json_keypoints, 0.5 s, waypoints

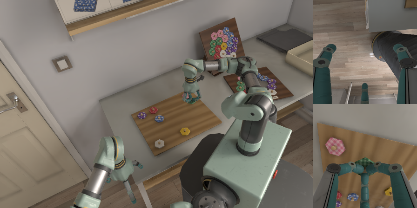R 458 -358 862, 1 1 -100, -72 69 0, 8, tips 0 -12 132, 10 6 132, -11 6 132. L 375 252 959, 0 0 -100, 0 -100 0, 142, tips 0 82 147, 71 -41 147, -71 -41 147. Base. Camera -57 435 1781, 51 -50 -70, -78 -61 -14
{"right": {"points": [457.1, -358.6, 981.9, 467.8, -367.6, 861.9, 447.8, -348.4, 861.9], "thumb": [0.0, -11.9, 131.6], "index": [9.9, 5.8, 131.6], "middle": [-10.6, 5.9, 131.8]}, "left": {"points": [375.1, 252.6, 1078.8, 375.0, 171.3, 959.0, 375.0, 333.4, 958.6], "thumb": [0.0, 82.0, 146.6], "index": [71.1, -41.0, 146.5], "middle": [-71.1, -41.0, 146.5]}, "base": [0.0, 0.0, 0.000]}

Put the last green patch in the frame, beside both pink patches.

{"right": {"points": [352.4, -550.7, 982.1, 359.3, -557.0, 862.0, 344.6, -543.5, 862.1], "thumb": [0.0, -7.6, 128.8], "index": [4.1, 2.7, 127.6], "middle": [-4.5, 2.0, 127.8]}, "left": {"points": [375.0, 252.2, 1078.9, 375.0, 171.0, 959.0, 375.0, 333.1, 958.8]}, "base": [-0.1, -0.2, 0.000]}
